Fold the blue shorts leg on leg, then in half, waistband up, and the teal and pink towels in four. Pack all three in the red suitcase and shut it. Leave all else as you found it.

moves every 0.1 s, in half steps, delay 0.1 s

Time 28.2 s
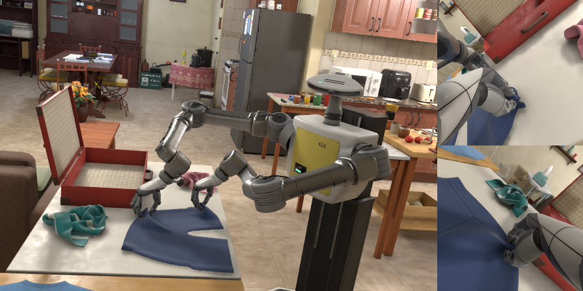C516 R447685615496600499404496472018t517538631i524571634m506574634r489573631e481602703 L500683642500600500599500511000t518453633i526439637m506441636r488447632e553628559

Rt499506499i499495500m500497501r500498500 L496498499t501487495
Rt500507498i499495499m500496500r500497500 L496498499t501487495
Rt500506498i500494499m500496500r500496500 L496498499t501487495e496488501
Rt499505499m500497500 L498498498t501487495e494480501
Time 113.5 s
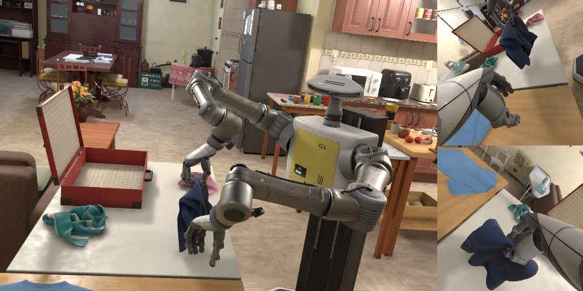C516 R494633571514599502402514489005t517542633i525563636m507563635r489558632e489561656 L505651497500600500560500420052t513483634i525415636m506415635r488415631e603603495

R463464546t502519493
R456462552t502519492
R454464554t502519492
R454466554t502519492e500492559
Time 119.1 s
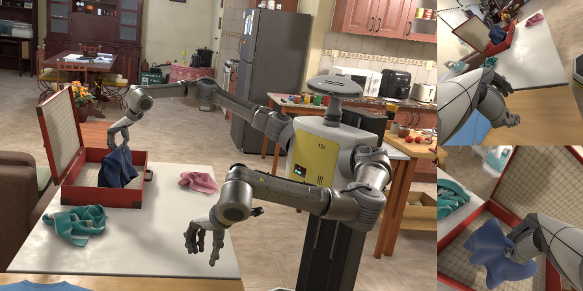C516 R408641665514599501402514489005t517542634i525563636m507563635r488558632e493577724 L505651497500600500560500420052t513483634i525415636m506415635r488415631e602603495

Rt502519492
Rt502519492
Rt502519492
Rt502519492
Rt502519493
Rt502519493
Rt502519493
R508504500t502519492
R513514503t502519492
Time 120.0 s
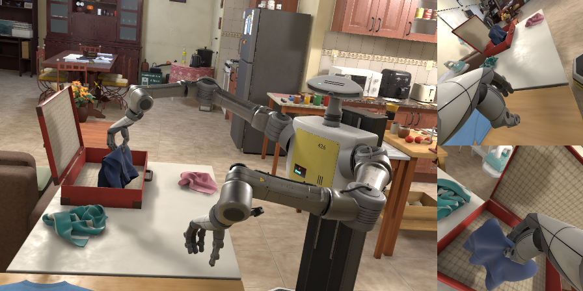C516 R408641665514599501402514489005t517542634i525563636m507563635r488558632e493577724 L505651497500600500560500420052t513483634i525415636m506415635r488415631e602603495

R515524503t502519492
R513530503t502519492
R502532502t502519492
R494532499t502519492
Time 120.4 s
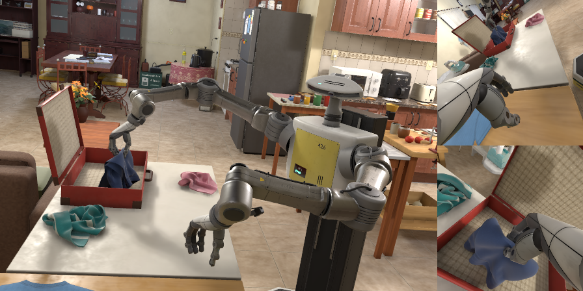C516 R411647666514599502402514489005t517542633i525563636m507563635r488558632e494578726 L505651497500600500560500420052t513483634i525415636m506415635r488415631e602603495

R483528495t502519492
R474520495t502519493
R471518496t502519493
R471518496t502519493
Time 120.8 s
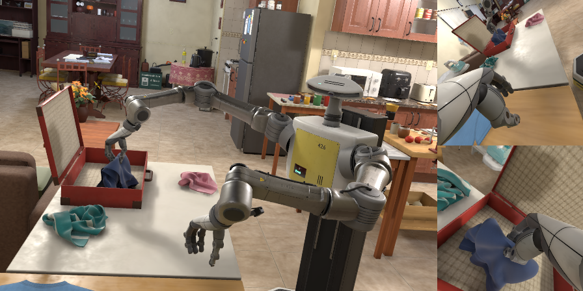C516 R406653665514599501402514489005t517542634i525563636m507563635r488558632e491581722 L505651497500600500560500420052t513483634i525415636m506415635r488415631e602603495

R473520497t502519492
R473522497t502519492
R473522495t502519492
R475524497t502519492r500498500
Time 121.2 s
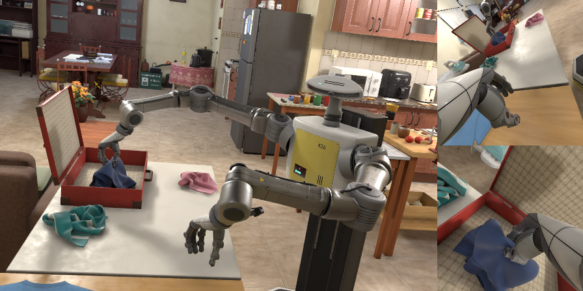C516 R399658665514599501402514489005t517542634i525563636m507563635r488558632e487586717 L505651497500600500560500420052t513483634i525415636m506415635r488415631e602603495

R475522497t502519492
R475522497499500504500t502519493
R474522495t502519493m499492497
R477524497501500504500t502519493
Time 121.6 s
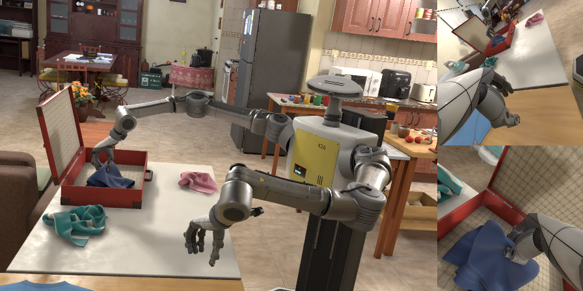C516 R392664664513599501402513489005t517542634i525563636m507563635r488558632e484591711 L505651497500600500560500420052t513483634i525415636m506415635r488415631e603603495

R477526497t502519492
R477526497499500504500t502519492
R477526497499502504500t502519492i498486495
R477526497501502504500t502519493
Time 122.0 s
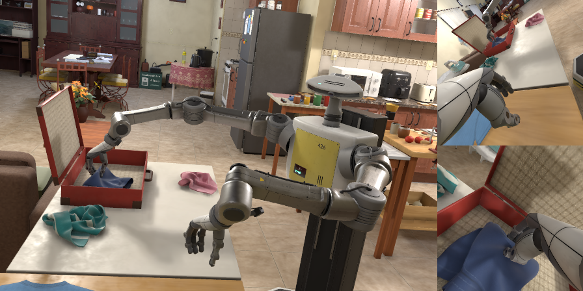C516 R387671663512599501401512489005t517542634i525563636m506563636r488558632e482598706 L505651497500600500560500420052t513483634i525415636m506415635r488415631e603603495

R479526496501502506500t502519493
R481526498499500506500t502519493
R483522497499500506500t502520492r500498499
R487520497t502520492
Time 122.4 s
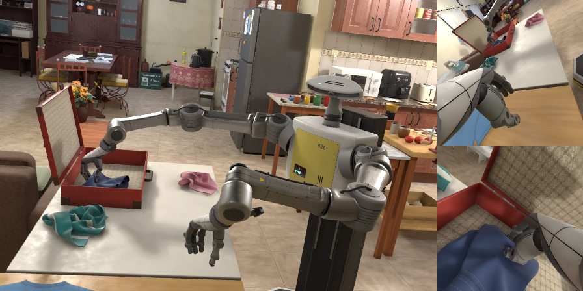C516 R381677663509600501401509490005t517542634i525562636m506563636r488558632e480604699 L505651497500600500560500420052t513483634i525415636m506415635r488415631e603603495

R489512498501502504500t502520492
R496508499t502520492
R500504500t502520493
Rt502520493
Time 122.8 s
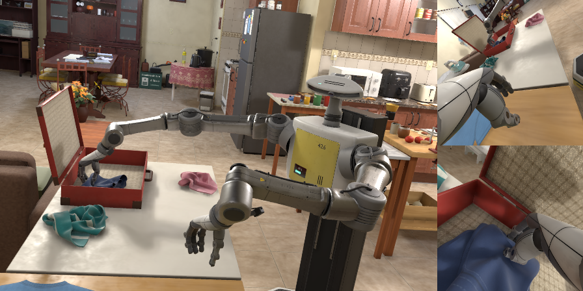C516 R379680662508600501401508491005t517542634i525562636m506563636r488558632e480609695 L505651497500600500560500420052t513483634i525415636m506415635r488415631e603603495

Rt502520493
Rt502520492
Rt502520492r500498499
Rt501514495i498489496m500493497r500499499
Rt500503499i499496499m500497499r500503499
R504498499498500502500t499496500i500501499m500500499r500506499
Ri500500499
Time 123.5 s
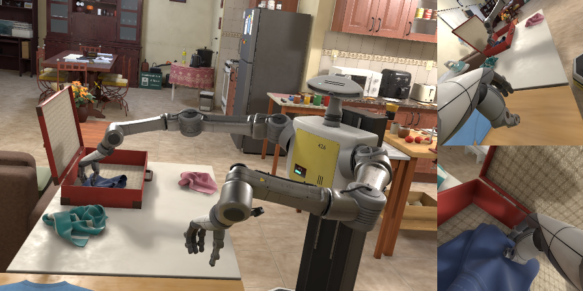C516 R378680662507600501401507491006t517540634i525563636m506563636r488560631e480609694 L505651497500600500560500420052t513483634i525415636m506415635r488415631e602603495

Rt499494500i500504499m501503499r501507500
Rt499497500i500502500m501502499r500503500
Rt499493500i500505500m501505499r500504500
R504496501500500502500t499495500i500502500m500503500
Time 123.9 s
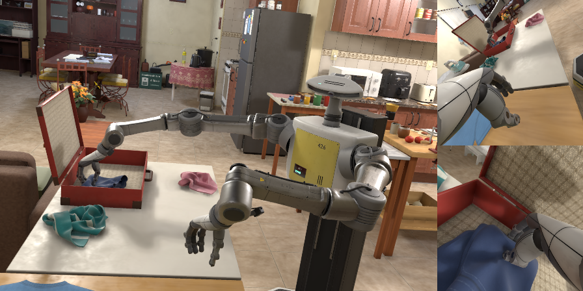C516 R378680662507600500401507491014t516536634i525566635m507566635r489567631e480609695 L505651497500600500560500420052t513483634i525415636m506415635r488415631e603603495

Rt499492500i500505500m499505500r500505500
R506494499i500503500m499502500r500503500
Rt499492500i500505500m500504500r500505500
Rr500503500
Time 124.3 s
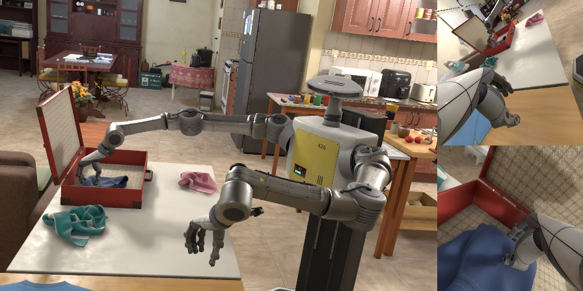C516 R378679662506600500401506490026t515529634i525571635m506571635r488571631e480608696 L505651497500600500560500420052t513483634i525415636m506415635r488415631e603603495

Rt499492500i500505500m500505500r500505500
R504496501500500502500
Rt499493500i500505500m500505500r500505500
hold
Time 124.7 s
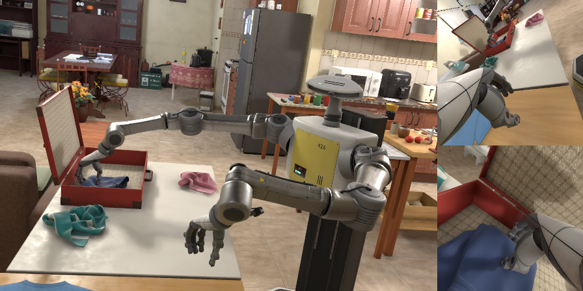C516 R378679663505600500401505490038t514522634i525576635m506576635r488577631e480608696 L505651497500600500560500420052t513483634i525415636m506415635r488415631e603603495

hold
hold
Rt500505500i500498500m500499500r500497500
Rt501513499i500495499m500497500r500494500
Rt501519497i499491498m500495499
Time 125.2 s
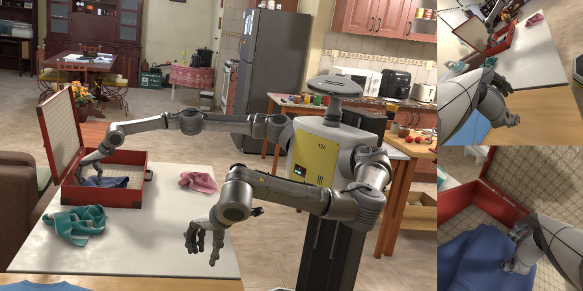C516 R378679663505600500401505490043t513519634i525578635m507579635r488579631e480608696 L505651497500600500560500420052t513483634i525415636m506415635r488415631e603603495

R504496499t501517497i499491499m500495499r500496500
Rt500507499i500496500r500496500
Rt499499501r500496500
Rt498496502m500498501r500496500
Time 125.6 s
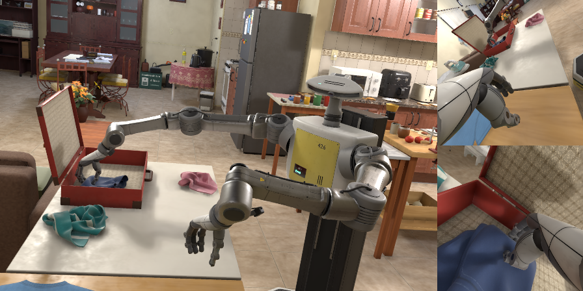C516 R378679663505600500401505490018t516537632i524569634m507573634r488572631e480608696 L505651497500600500560500420052t513483634i525415636m506415635r488415631e603603495

Rt499496501i500501501r500497500
Rt499497501r500497500
Rm500499500r500497500
Ri500499500m500499500
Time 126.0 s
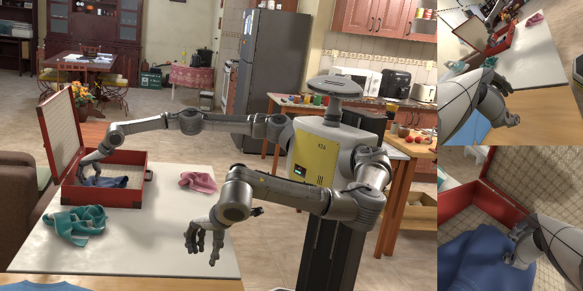C516 R378679662505600500401505490023t516532633i524570635m507571635r488568631e480608696 L505651497500600500560500420052t513483634i525415636m506415635r488415631e603603495

R506488501t499498500i501500500r500499500
R511468502500502502500t499495500i500504500m500504500r500506500
R516446501t499496500m500503500r500507500
R524424499499502504500t499494500i500507500m500507500r500511500
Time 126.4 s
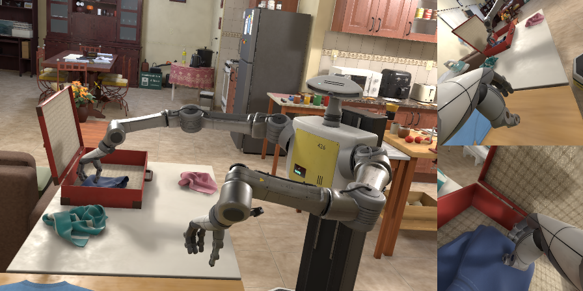C516 R379675663504600501400504491028t515528634i525572635m507573635r488570631e480605698 L505651497500600500560500420052t513483634i525415636m506415635r488415631e603603495

R532414497499504504500t499492500i500509500m500508500r500511500
R540414494t499492500i500508500m500509500r500510500e514432530
R547420488500502502500m500505500
R552424483500502502500
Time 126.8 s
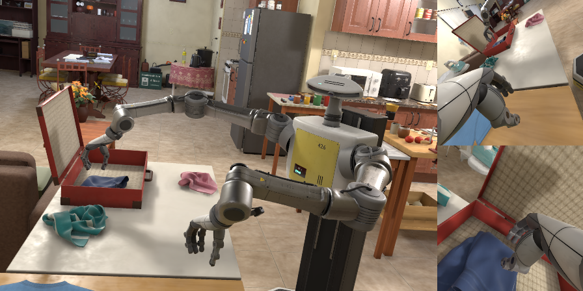C516 R386659662501600500400501493045t514520634i525582635m507582635r488583631e483591707 L505651497500600500560500420052t513483634i525415636m506415635r488415631e603603495

R559430480
R569440476500500500500
R574448471t500499500i500501500m500501500
R574456464
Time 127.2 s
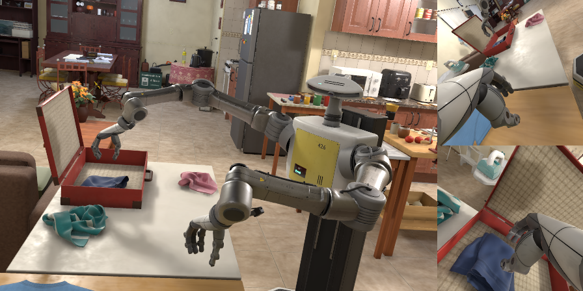C516 R398645658499600500400499494048t513519634i525583635m507583635r488584631e488579716 L505651497500600500560500420052t513483634i525415636m506415635r488415631e602603495

R573464457t500498500i500502500m500502500r500501500
R574470450500498498500
R573472446t500498500i500502500m500502500r500502500
R570474445502498498500
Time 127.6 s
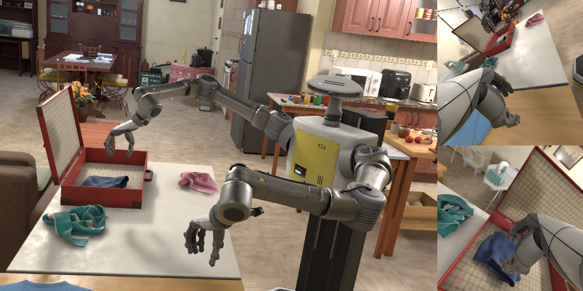C516 R414638648499600499400499494051t513517634i525584635m507585635r488585631e492573720 L505651497500600500560500420052t513483634i525415636m506415635r488415631e602603495

R570478443502498498500t500498500i500502500m500502500r500503500e495480476
R569484439502496498500e494480473
R569486437500496498500t500497500i500502500m500502500r500502500
R569488437500496498500
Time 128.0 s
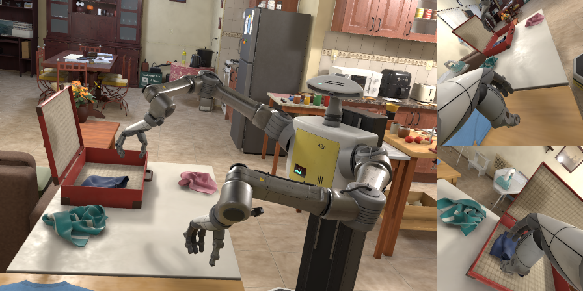C516 R428635636499600500400499492055t513515634i525586635m507587635r488588631e492568717 L505651497500600500560500420052t513483634i525415636m506415635r488415631e602603495

R564490442i500502500m500502500r500502500
R555494448
R545496458502498500500t500499500i500502500
R534498468500496500500
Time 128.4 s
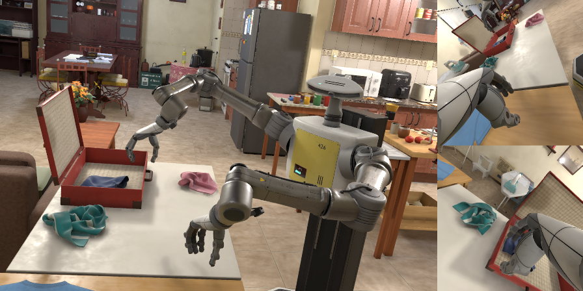C516 R440633624500600500400500490059t513513634i525588635m507589635r488589631e491566711 L505651497500600500560500420052t513483634i525415636m506415635r488415631e602603495

R522498479
hold
hold
hold
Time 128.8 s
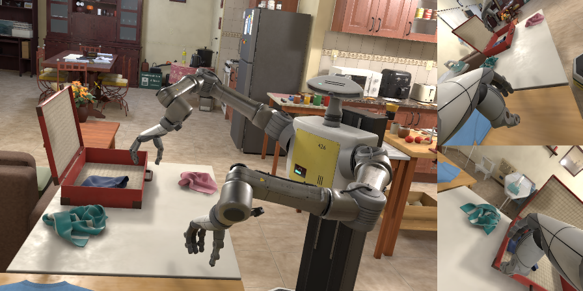C516 R444633621500600500401499489060t512513634i525589635m507589635r488589631e490566708 L505651497500600500560500420052t513483634i525415636m506415635r488415631e602603495

hold
hold
R502498502
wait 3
R504498499 B501500499
R505498497500498500500 B502501497
R507498493 B503502495
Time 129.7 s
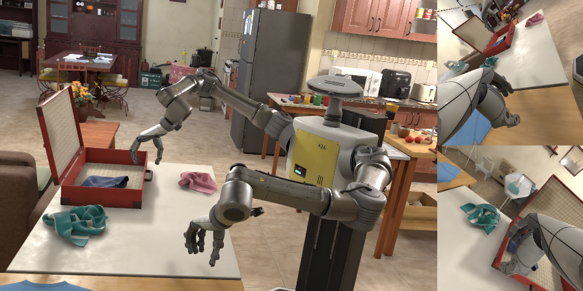C516 R444633621500600500401500489060t512513634i525589635m507589635r488589631e490566708 L505651497500600500559500420052t513483634i525415636m506415635r488415631e602603495

R510498490500498500500 B504502493
R512498487500496500500 B506502491
R514498487500494500500 B507503489
R515498483500494500500 B508504487
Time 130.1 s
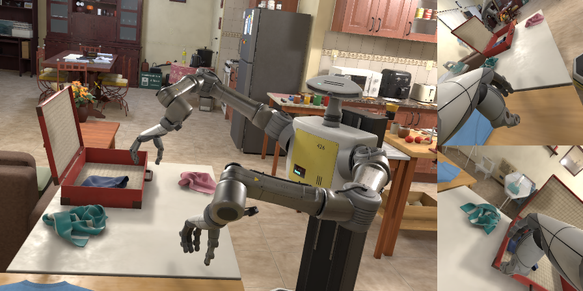C516 R444633621500600500401500489060t512513634i525589635m507589635r488589631e490566708 L501651498500600500558500418052t513483634i525415636m506415635r488415631e598603494

R518498480500494500500 B510504485
R520498478500494500500 B511505483
R520498478500494500500e494496479 B512505482
R523498475500492500500e496492478 B512505481
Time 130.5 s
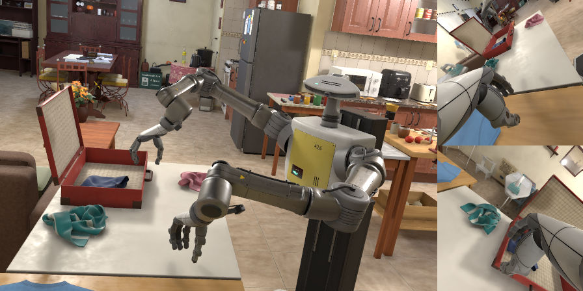C516 R444633621500600500401500489060t512513634i525589635m507589635r488589631e489565708 L494651499500600500555500416052t513483634i525415636m506415635r488415631e589603491

R525498472500490500500 B513506479
R525498474500492500500 B514506478
R525498472500492500500 B515506477
R525500470500490500500 B515506477
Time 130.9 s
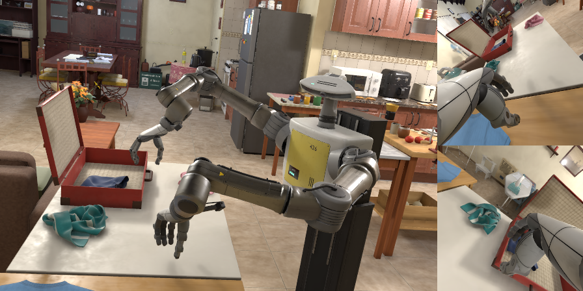C516 R444633621500600500401500489060t512513634i525589635m507589635r488589631e490564708 L481651503500600500549500413052t513483634i525415636m506415635r488415631e577603489

R527498470500490500500 B515507476
R527496470500490500500 B515507476
R527498470500490500500 B515507476
R528498470500490500500 B515507476
